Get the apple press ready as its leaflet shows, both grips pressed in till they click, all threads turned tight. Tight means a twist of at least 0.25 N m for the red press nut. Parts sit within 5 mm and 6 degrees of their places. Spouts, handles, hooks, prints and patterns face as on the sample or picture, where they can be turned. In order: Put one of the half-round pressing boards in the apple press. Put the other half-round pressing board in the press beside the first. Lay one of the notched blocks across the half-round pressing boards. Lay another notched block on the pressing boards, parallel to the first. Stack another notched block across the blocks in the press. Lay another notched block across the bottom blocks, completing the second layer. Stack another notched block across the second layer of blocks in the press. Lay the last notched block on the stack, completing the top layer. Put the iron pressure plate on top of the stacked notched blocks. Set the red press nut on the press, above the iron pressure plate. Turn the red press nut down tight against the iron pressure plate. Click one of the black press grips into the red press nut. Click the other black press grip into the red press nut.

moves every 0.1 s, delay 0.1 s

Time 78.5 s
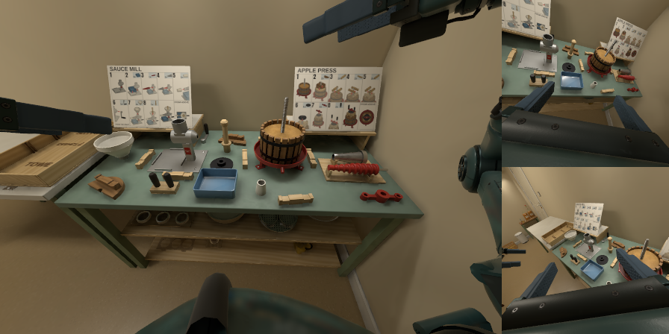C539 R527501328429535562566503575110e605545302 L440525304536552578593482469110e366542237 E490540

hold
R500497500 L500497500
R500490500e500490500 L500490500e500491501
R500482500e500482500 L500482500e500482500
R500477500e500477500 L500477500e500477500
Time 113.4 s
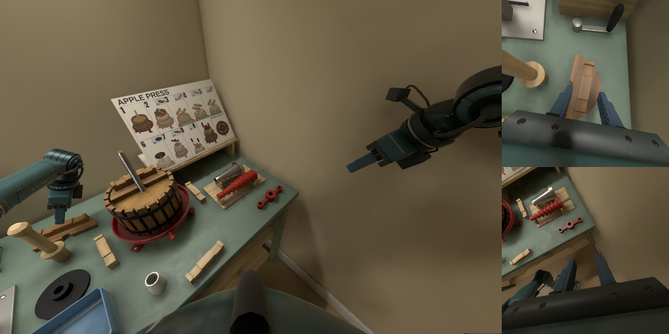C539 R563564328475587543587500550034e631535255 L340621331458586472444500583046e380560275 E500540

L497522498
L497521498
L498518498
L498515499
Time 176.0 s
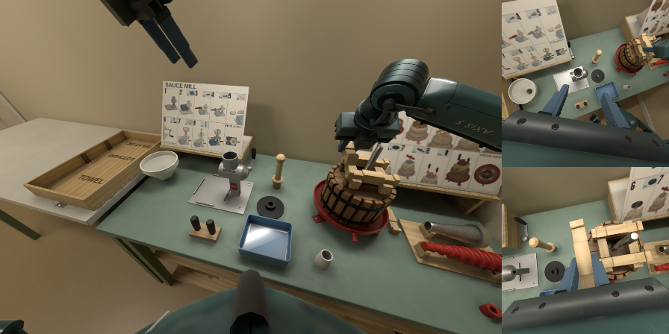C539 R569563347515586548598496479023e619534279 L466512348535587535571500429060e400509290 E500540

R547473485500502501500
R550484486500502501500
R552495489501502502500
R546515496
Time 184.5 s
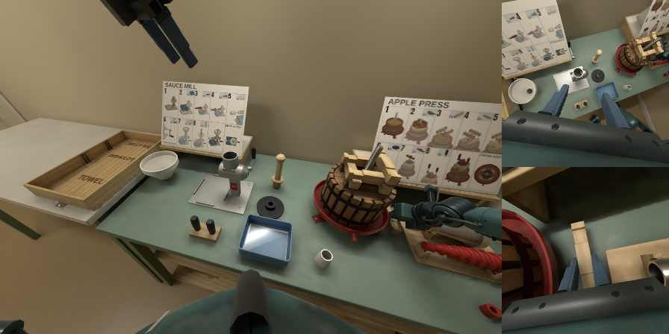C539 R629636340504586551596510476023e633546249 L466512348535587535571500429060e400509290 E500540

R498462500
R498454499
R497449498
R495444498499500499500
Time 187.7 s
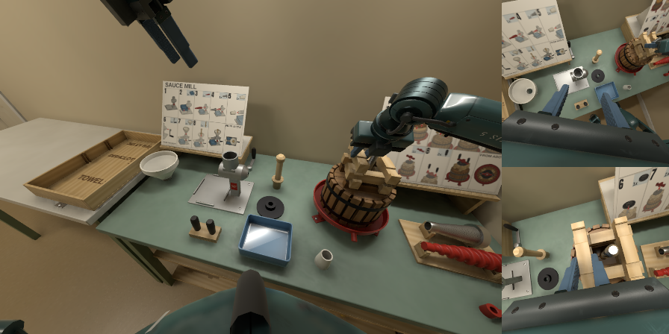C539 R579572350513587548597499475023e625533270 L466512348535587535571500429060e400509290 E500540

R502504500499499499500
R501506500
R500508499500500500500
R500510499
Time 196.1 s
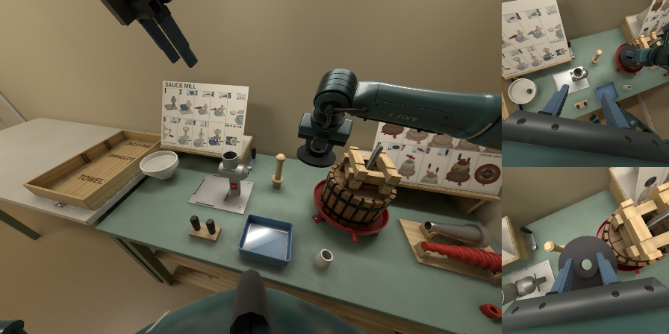C539 R551568353521587545591500459041e605526292 L466512348535587535571500429060e400509290 E500540

R543465496
R546469496
R548476496
R548483496
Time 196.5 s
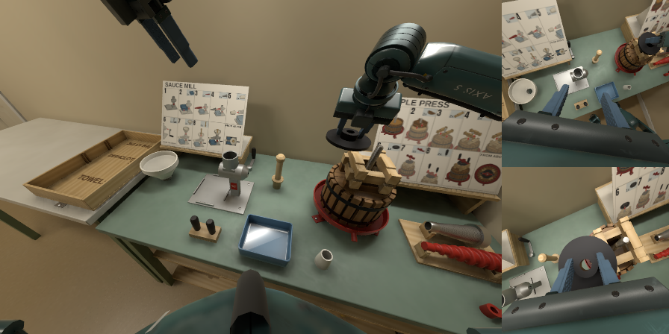C539 R569554352521587545591499459041e615524281 L466512348535587535571500429060e400509290 E500540

R542495496
R534504497e515507479
R522511498e511506484
R512512498e506505491
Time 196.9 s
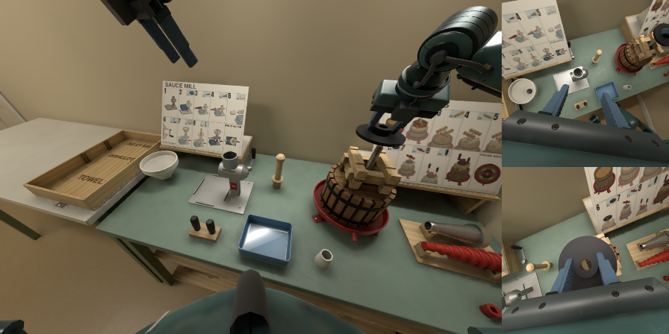C539 R587551351521587545591500459041e623527271 L466512347535587535571500429060e400509290 E500540

R503508499500500500500e503504496
Re501502499
hold
hold
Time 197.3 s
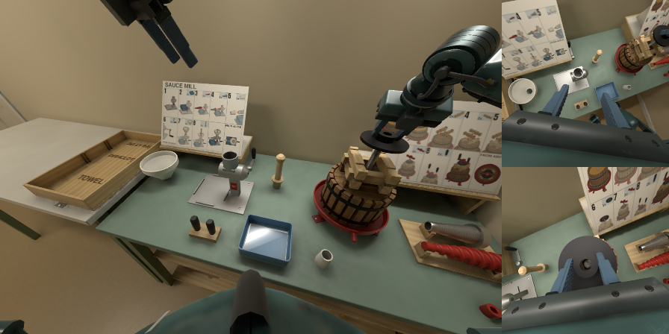C539 R591556350521587545591500458041e625529269 L466512348535587535571500429060e400509290 E500540

R500499499
R500501499
R500502498
R499502499
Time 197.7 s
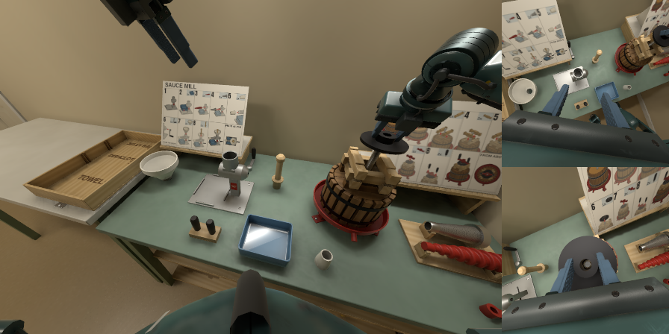C539 R591557350521587545591500458041e625529269 L466512348535587535571500429060e400509290 E500540

R499503499
R499505499
R500506499
R500507499
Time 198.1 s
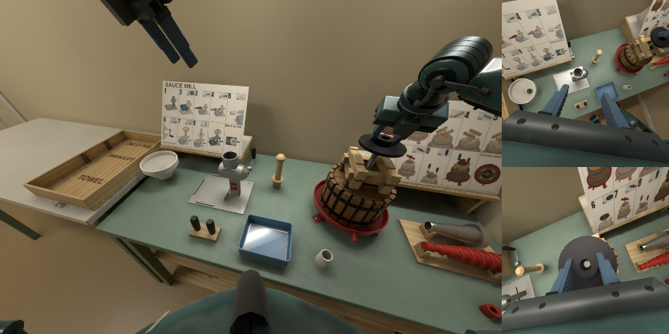C539 R591559350521587545591500458041e625530268 L466512348535587535571500429060e400509290 E500540

R500511499
R499515499
R500517499
R500517499
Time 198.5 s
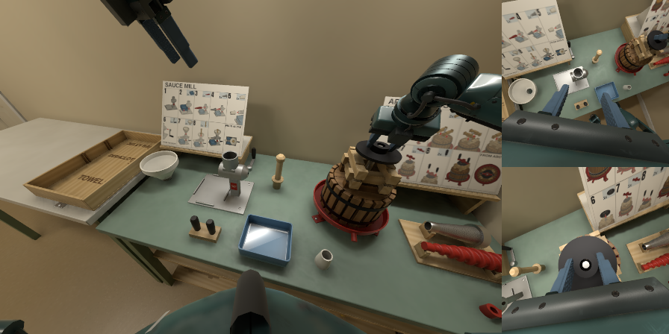C539 R591565350521587545591500458041e626532268 L466512348535587535571500429060e400509290 E500540

R500513499
R499508499
R499503499
hold
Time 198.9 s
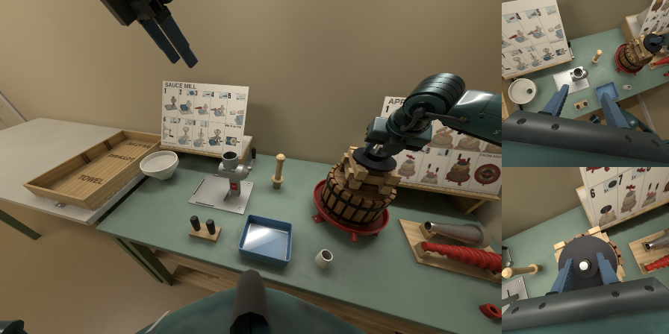C539 R591571350521586546591500458041e626534267 L466512348535587535571500429060e400509290 E500540

hold
R500498499
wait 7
R500498499500500500510
R500500500500500500508
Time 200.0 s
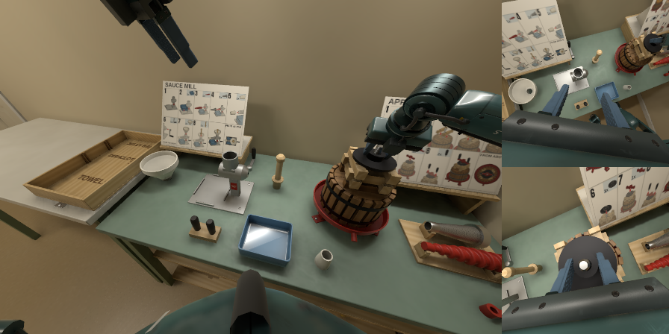C539 R591571350521586546591500459041e626534267 L466512348535587535571500429060e400509290 E500540

hold
R499498498
R497490495
R496483492
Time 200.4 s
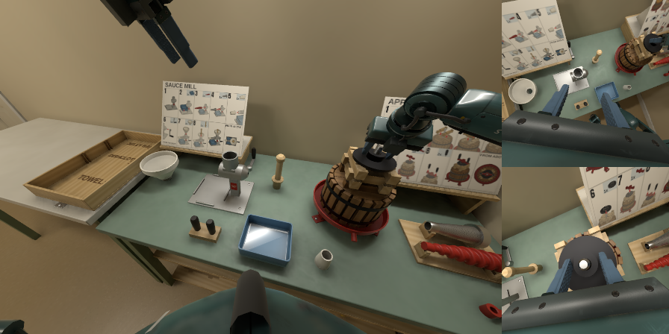C539 R591570350521586546591500459049e626534267 L466512348535587535571500429060e400509290 E500540

R496480491
R501481486
R508483480499498500519
R518489472498493501500
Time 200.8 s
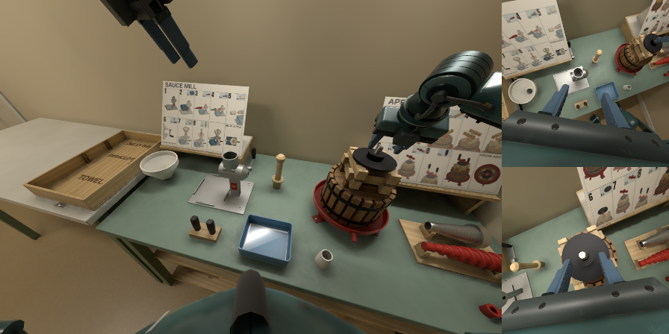C539 R590562345521586546591499459049e627532265 L466512348535587535571500429060e400509290 E500540

R528497465497488501500
R534507461495482502500
R536514460493477502500
R536519461492475501500
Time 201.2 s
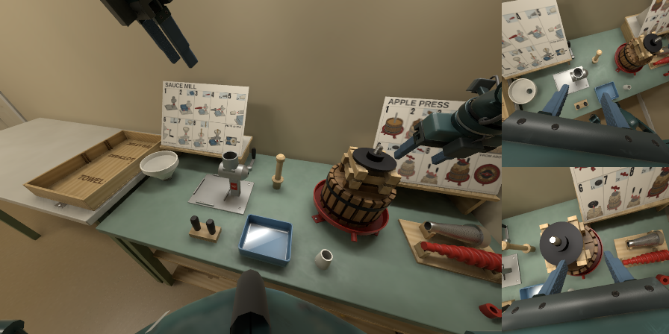C539 R602562330510589544598500478068e633536248 L466512348535587535571500429060e400509290 E500540

R536522462492474501500
R537525462492474500500
R537527462492474499500e496511463
R536530463492473498500e495511470
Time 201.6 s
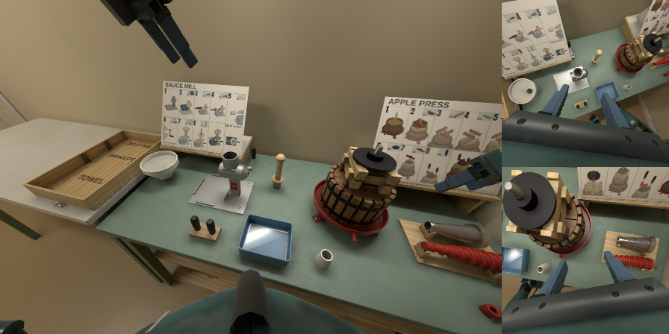C539 R618571314495594534599500515068e634541226 L466512348535587535571500429060e400509290 E500540

R535531465492473498500
R536533465492473497500
R536535465493473496500
R535535467494474495500
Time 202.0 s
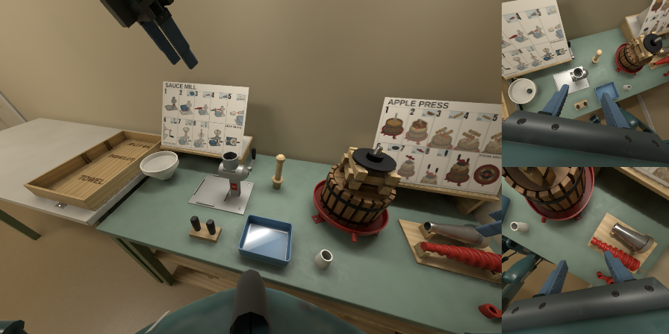C539 R633585299488597520586500551068e632545215 L466512348535587535571500429060e400509290 E500540

R535536468494474494500
R535537468494474494500
R534539469495473494500e497501491
R534540471496474493500e498502494
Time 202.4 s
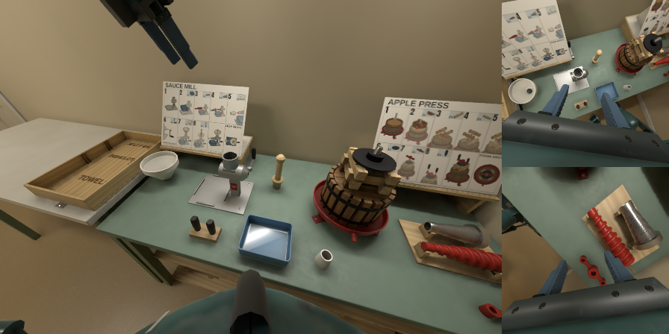C539 R646599287489599509565500576068e631544209 L466512348535587535571500429060e400509290 E500540

R533541472497475493500e498500494
R530540474497479494500e499501498
R527538477498484495500
R521533482499490497500
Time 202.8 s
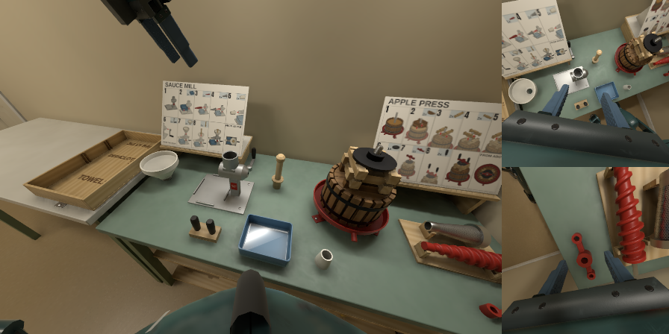C539 R661618274497600500532500595068e630545207 L466512347535587536570500429060e400509290 E500540

R514525488500495498500
R508514494
R503505498
hold
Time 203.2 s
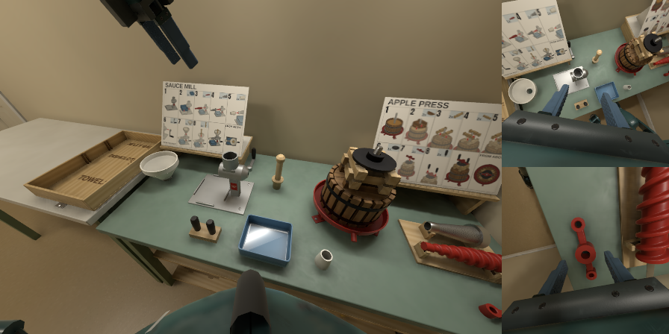C539 R667627269500600500525500597068e631545208 L466512348535587535571500429060e400509290 E500540

hold
R500500500
hold
hold
R500501500
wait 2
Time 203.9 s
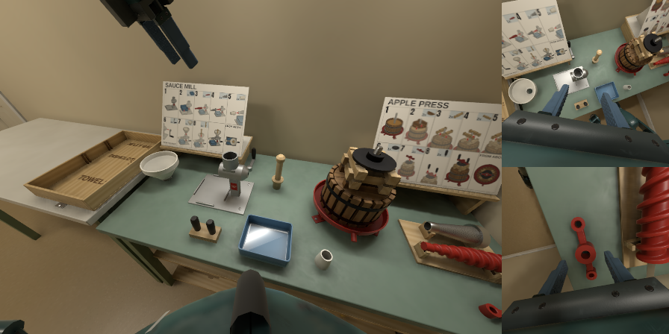C539 R667627269500600500525500597068e631545208 L466512348535587535571500429060e400509290 E500540

R500502500
R500509500
R501517500500499500500
R501520500
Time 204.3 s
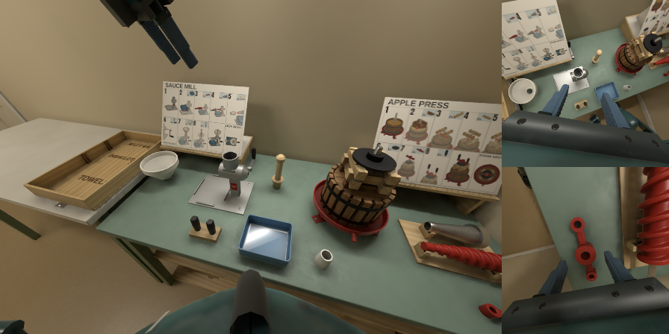C539 R667628269500600500525500597068e631545209 L466512348535587535571500429060e400509290 E500540

R501520500
R500518500e502504508
R500515500
R500508500
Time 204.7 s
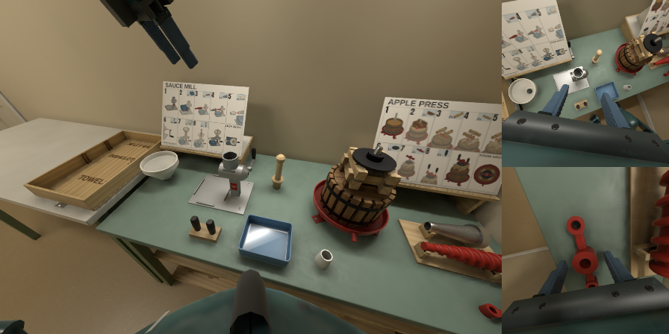C539 R667637269500600500524500597068e632545213 L466512348535587535571500429060e400509290 E500540

hold
hold
R500500500500500500460
R500500500500500500460
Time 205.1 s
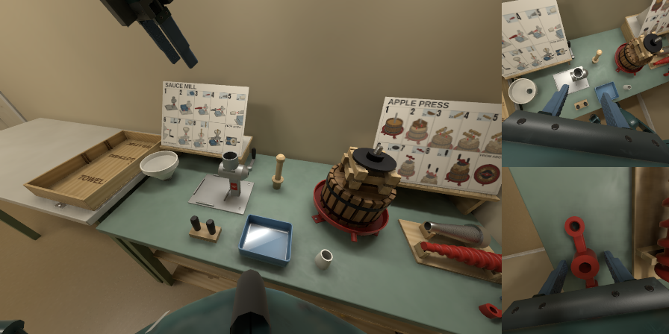C539 R667639269500600500524500597068e632546214 L466512348535587535571500429060e400509290 E500540

R500500500500500500460
R500500500500500500460
R500500500500500500460
R500500500500500500490
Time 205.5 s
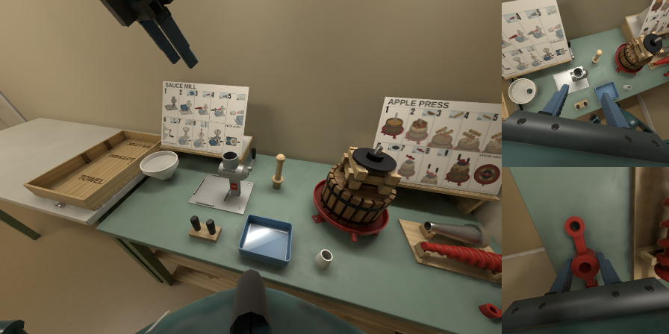C539 R667639269500600500524500597042e632546214 L466512348535587535571500429060e400509290 E500540

R500500500500500500490
R500500500500500500490
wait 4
R500492500
R500484501
R498475503
